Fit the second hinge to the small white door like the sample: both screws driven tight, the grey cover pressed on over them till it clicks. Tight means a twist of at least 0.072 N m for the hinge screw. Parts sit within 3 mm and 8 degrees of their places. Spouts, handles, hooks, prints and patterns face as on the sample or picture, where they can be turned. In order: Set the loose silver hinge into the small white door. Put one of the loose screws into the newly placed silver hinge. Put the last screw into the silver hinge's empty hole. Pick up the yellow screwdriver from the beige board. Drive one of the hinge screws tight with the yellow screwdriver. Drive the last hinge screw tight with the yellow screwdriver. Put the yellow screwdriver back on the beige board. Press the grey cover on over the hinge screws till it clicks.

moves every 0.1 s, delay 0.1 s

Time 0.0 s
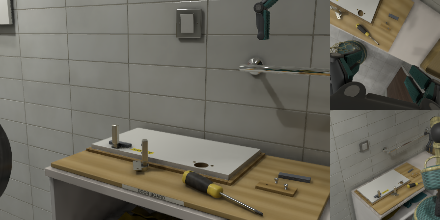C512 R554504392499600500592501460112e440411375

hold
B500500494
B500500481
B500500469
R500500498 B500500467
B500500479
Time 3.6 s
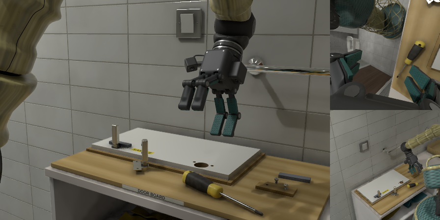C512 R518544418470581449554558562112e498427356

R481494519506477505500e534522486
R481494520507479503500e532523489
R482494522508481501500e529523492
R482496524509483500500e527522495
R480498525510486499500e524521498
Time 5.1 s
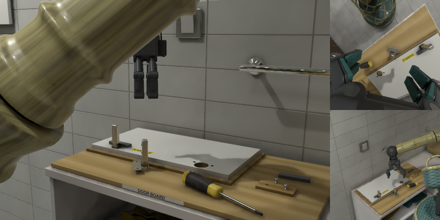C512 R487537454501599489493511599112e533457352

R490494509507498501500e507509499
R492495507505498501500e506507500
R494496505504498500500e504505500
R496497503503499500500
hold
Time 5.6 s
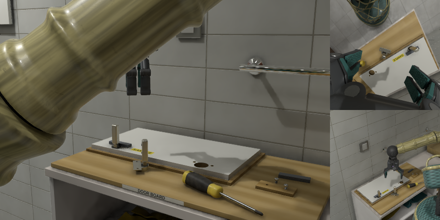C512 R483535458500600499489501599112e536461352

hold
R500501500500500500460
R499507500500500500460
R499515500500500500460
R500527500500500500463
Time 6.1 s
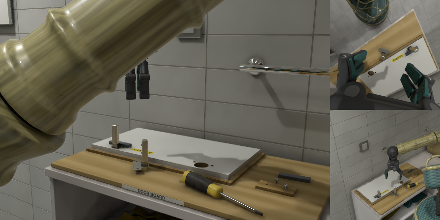C512 R483537458500600500489500599084e537462352

R500536500e507512509
R500537500
R500533500
R499523500
R499514500
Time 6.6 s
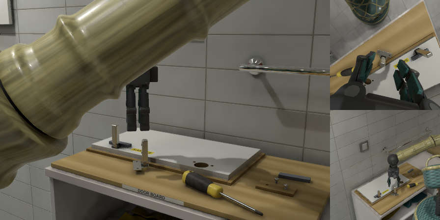C512 R483554458500600500489500599060e539466356

hold
R500501500
hold
hold
R500507499
R500515498499501500500
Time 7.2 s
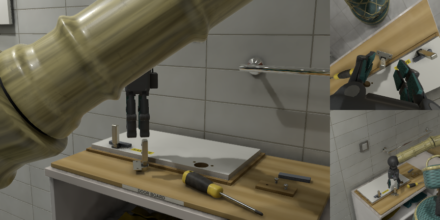C512 R483557458500600500489500599060e540467357

R500523498e506510506
R500527499e507512507
R500523499e504508506
R500514499
R499506500
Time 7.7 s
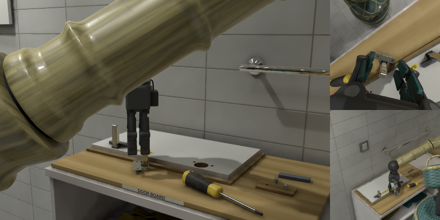C512 R483568457500600499490501599060e542471360

hold
hold
hold
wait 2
R500500500500500500460
R500500500500500500460
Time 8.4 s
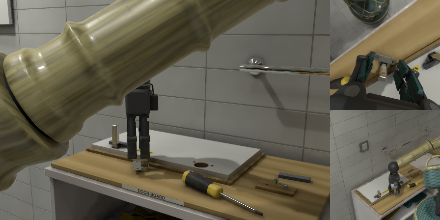C512 R483570457500600499490501599060e542472361

R499500500500500500460
R499500500500500500461
hold
hold
hold
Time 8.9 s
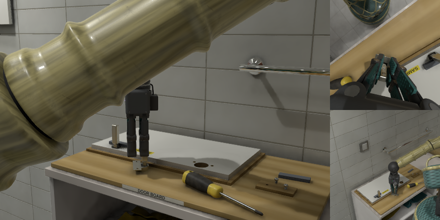C512 R483570457500600499490501599017e542472361

hold
R500489500
R501479500500502500500
R506477499500510500500
R512482499500521500500
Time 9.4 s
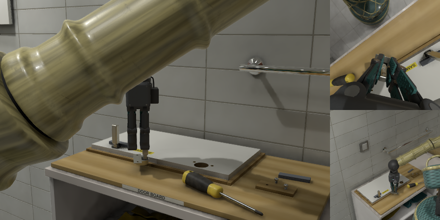C512 R484564457500600499493501600017e541470359

R519490499500531500500e499495485
R522495498500538500500e500496485
R524498497500541500500e498494486
R524498498500542499500e496491487
R524498498500542499500e495491489
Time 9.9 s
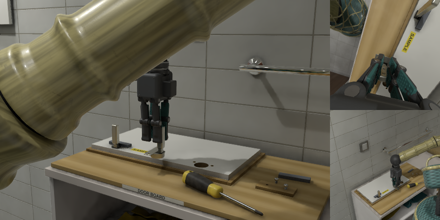C512 R495560456499600500554501584017e540467351

R524498498500542500500e494491489
R524499497500541500500e494491490
R525498497500542499500e493490491
R524497498500542499500e492489493
R523498498500541500500e492489494
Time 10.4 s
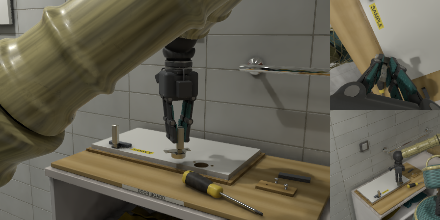C512 R508560454500600500598500521017e537462345

R524498498500542500500e491488495
R524499498500541500500e490488497
R519501498500534500500e491490499
R515503499499526499500e494492501
R508508499499515499500
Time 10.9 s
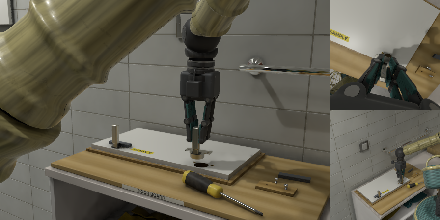C512 R520560453499600500588501452017e533457342

R502512500500505500500
R500508500
hold
R499499500
hold
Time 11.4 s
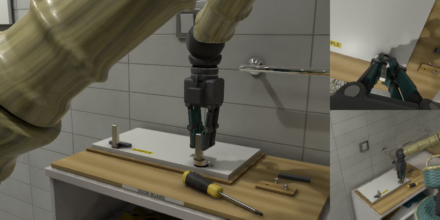C512 R522563453499600500583500445017e533456344

hold
hold
R500501500
R501502501
R501503501
R500504501
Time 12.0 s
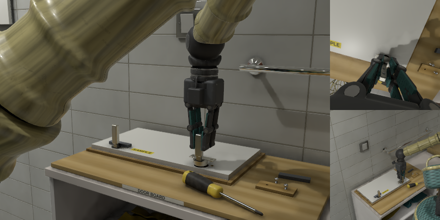C512 R522564453499600500583500445017e533456344

R500505500
R500506500
R499506500
R499505500
R499503500
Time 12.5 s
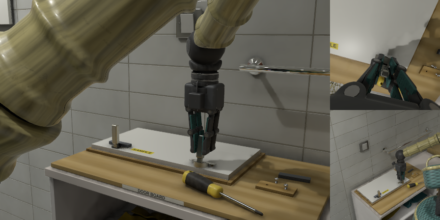C512 R522567453499600500583500445017e533457345

hold
hold
R500500500500500500521
hold
hold
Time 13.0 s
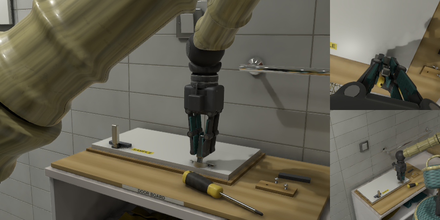C512 R522568453500600500583500445020e533457346

hold
hold
hold
R499490500500500500492
R499479500e497496492
R499466500e495494488
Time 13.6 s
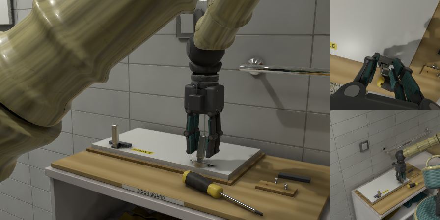C512 R522566453499600500583500445038e533457345

R501460499e494492486
R508466497e496495486
R517480494e501501486
R530497490e507510485
R541509486e512517483
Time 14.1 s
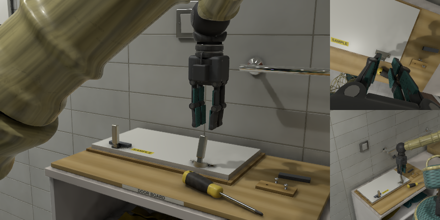C512 R525550452499600500583500445030e531455338

R544520484e515521484
R544524485500500499500e515521487
R544528485e514522488
R543528485e513521489
R539527486e512520491
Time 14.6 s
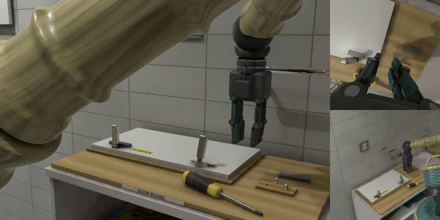C512 R548560443499600500583501445030e539465329

R533524488e510517494
R522520492e507512497
R511514496e504507500
R504506499e502503501
hold
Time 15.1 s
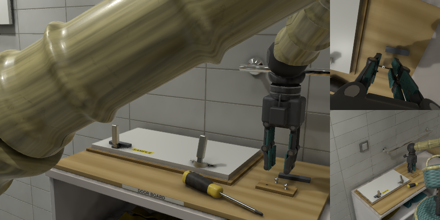C512 R564572438499600500583501445030e544474326

hold
hold
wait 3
R498499500
hold
hold
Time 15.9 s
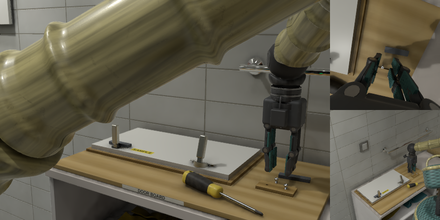C512 R564573438500600500583500445030e544474326

hold
R499505501
R499510501
R499512501
R500510500
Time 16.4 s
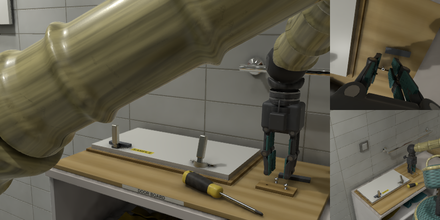C512 R563575438500600500583500445030e544474327

R500506500
hold
hold
hold
R499499500500500499470
hold
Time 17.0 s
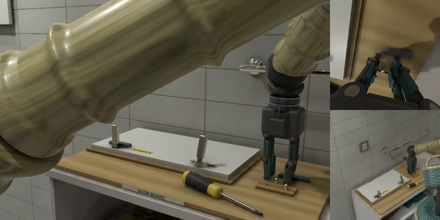C512 R564578438500600500583500445030e544475328

hold
hold
hold
hold
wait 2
R499491500e500501497
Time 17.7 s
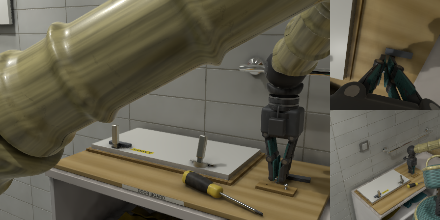C512 R563578438501600500583500445008e544474328

R496482502
R485477508
R472478514
R461478520e490481516
R455477523e489480519
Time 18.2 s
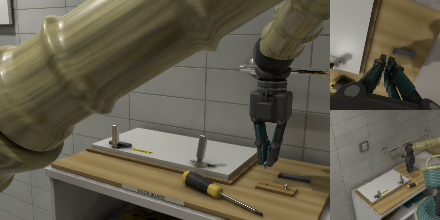C512 R556568442501600500583499445008e542470329

R454478523e487479521
R454479524e485479523
R453483524e485480525
R455489523e486483526
R463505519500500501500e491490526
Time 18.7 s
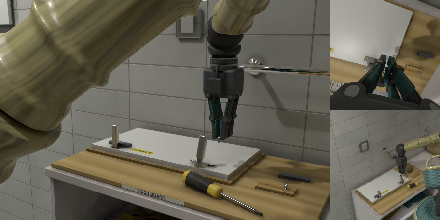C512 R531557455501600500583499445008e534458342

R472522514e497498525
R482529510e501503521
R489526506
R494520503
R497513501
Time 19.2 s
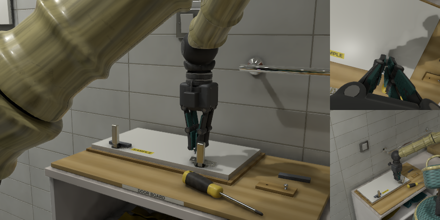C512 R520568461501600499583499445008e532456354

R499507500
hold
hold
hold
R501500500
R502501499
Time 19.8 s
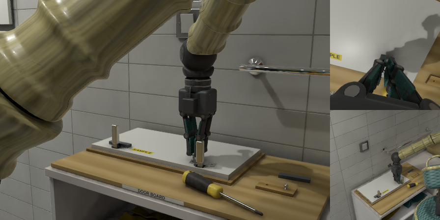C512 R519571461500600500583499445008e532457356

hold
hold
hold
R500500500
R500500499
R500502499
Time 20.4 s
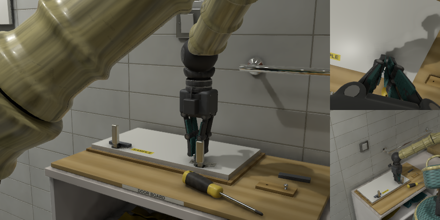C512 R520571461501600500583499445008e532457356

R500504500
R499505500
R499507500
R500500500
hold
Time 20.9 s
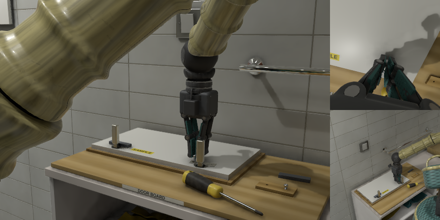C512 R520572461501600499583499445008e532457356

hold
hold
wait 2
R499501500
R499503500
R499506500
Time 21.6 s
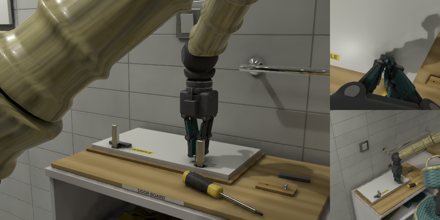C512 R520572461500600500583499445008e532457356

R500508500
R500500500
hold
hold
hold
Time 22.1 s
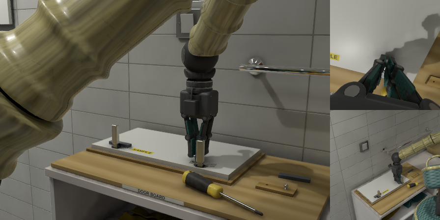C512 R520572461500600500583499445008e532456356

hold
hold
R500501500
hold
R500502500
R500503500
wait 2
R500503500501500500500
hold
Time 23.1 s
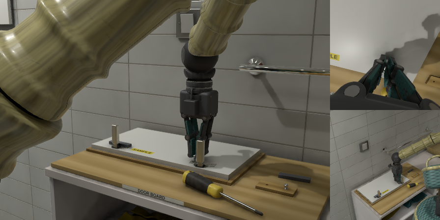C512 R520572461500600500583499445008e532456356

R500503499
hold
R499503501
hold
hold
R501503501
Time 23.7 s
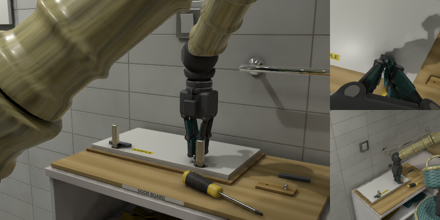C512 R520572461500600500583500445008e532456356

R502503500
hold
R501502499500500500500
R501503498
hold
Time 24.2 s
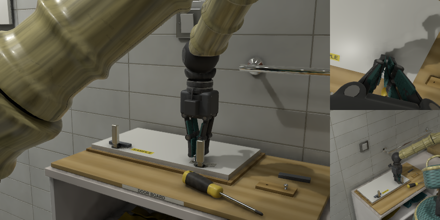C512 R520572461500600500583500445008e532457356

R500503498
R498503498
hold
R497503500
hold
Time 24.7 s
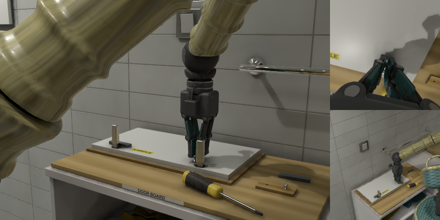C512 R520572460500600500583500445008e532456355

R498503501
R498503501
R498503502
R499503503
R500503502
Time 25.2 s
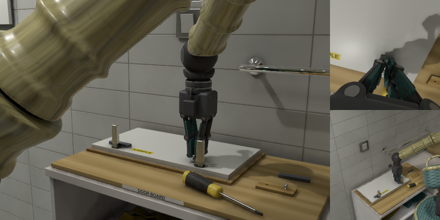C512 R520572461500600500583500445008e532456356

R501503501
R502503501
R503503501
hold
R502503500
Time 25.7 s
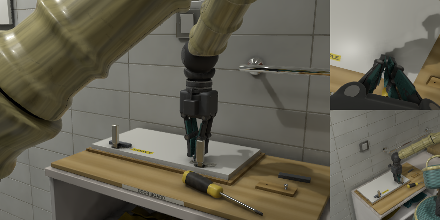C512 R520572461500600500583500445008e532456357

R502503499
hold
R502503499
R501503498
hold
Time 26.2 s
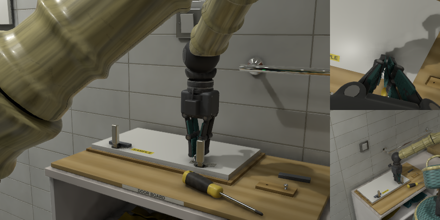C512 R521572461500600500583500445008e532457356

R500503498
R500503498
R500503498
R499503498
hold
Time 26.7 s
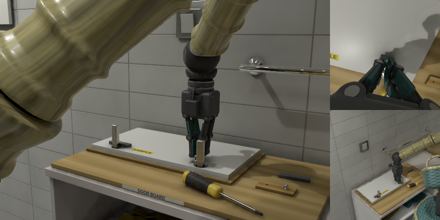C512 R521572460500600500583500445008e532456356

R498503499
R498503499
R498503499
R497503499
hold
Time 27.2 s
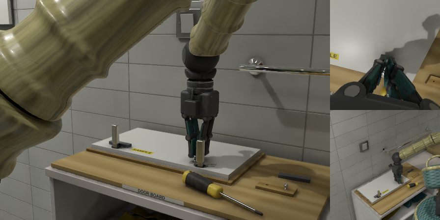C512 R520572460500600500583500445008e532456355

R498503500
R498503501
R497503501
R498503501
R499503501
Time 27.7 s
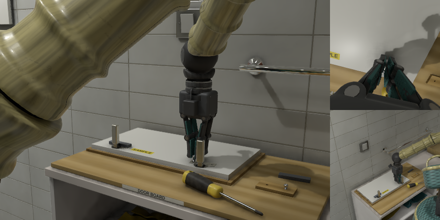C512 R520572460500600500583500445008e531456356

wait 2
R500503500
hold
R500504500
hold
R500503500500500500500
hold
R499503499
hold
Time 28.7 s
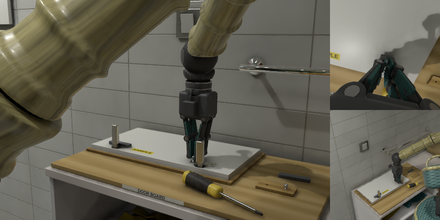C512 R519572460500600500583500445008e531456356

R499503501
hold
hold
R501503501
hold
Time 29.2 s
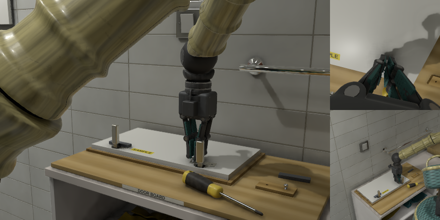C512 R519572460500600499583500445008e531456357

R501502500
R501502499
R501503498
hold
R499503498
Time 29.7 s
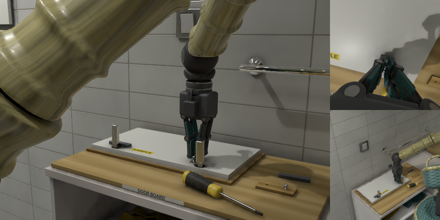C512 R520572460500600500583500445008e531456356

R498503498
R498503498
R498503499
R497503500
R497503501
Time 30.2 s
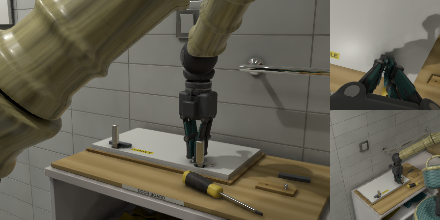C512 R519572460500600500583500445008e531456356

R498503502
R500503503
hold
R500503502
R500503502
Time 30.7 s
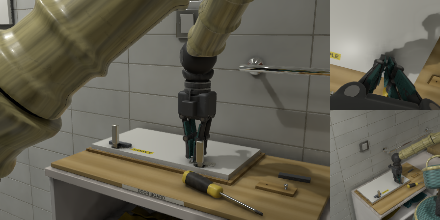C512 R519572460500600499583500445008e531456357

R501503502
R501502502
R501502502
R502503501
hold
